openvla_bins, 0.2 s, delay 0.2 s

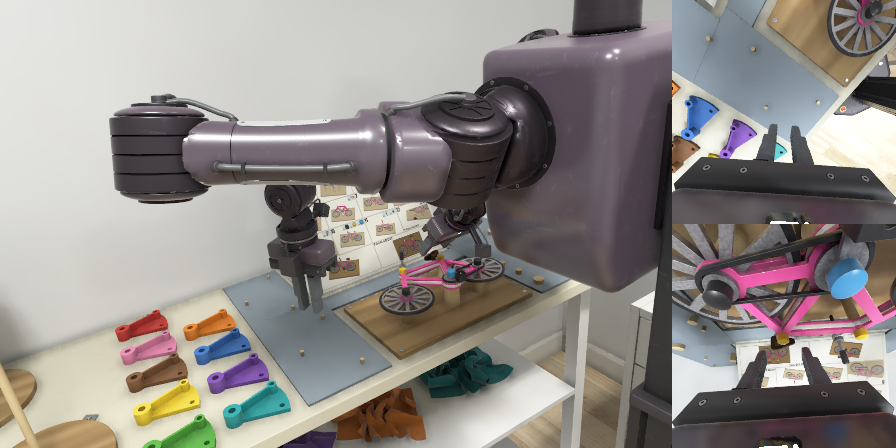R 219 49 1098, -22 49 84, -87 28 -40, 49. L -45 140 868, 13 92 37, 85 9 -53, 19. Base. Camera 1376, -13 -92 -37

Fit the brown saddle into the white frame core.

122 135 116 89 144 112 47 127 128 128 128 128 128 44 128 128 128
